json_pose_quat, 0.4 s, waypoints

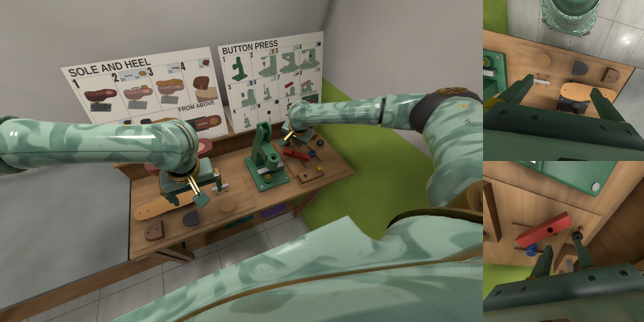R 496 -413 73, 20 -28 -94, 84 54 2, 42. L 347 20 182, 0 0 -100, 0 100 0, 110. Base. Camera 129 -27 599, 55 -21 -81, -35 -94 0
{"right": {"position": [0.496, -0.413, 0.073], "rotation": [0.160, 0.471, 0.864, -0.078], "gripper": 0.042}, "left": {"position": [0.347, 0.020, 0.182], "rotation": [0.002, 0.000, 1.000, -0.002], "gripper": 0.110}, "base": [0.000, 0.000, 0.000]}

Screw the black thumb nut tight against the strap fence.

{"right": {"position": [0.541, -0.421, 0.061], "rotation": [0.195, 0.415, 0.884, -0.090]}, "left": {"position": [0.348, 0.020, 0.182]}}
